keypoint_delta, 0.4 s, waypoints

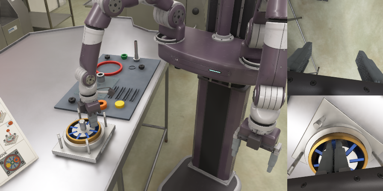R -231 743 899, -1 100 0, 49 0 -87, 7. L 299 637 588, 0 100 0, 79 0 -61, 94. Base. Camera 1630, -2 56 83, 100 3 0

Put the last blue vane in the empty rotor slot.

R499500501496501513510501487 L500500500 B500500500
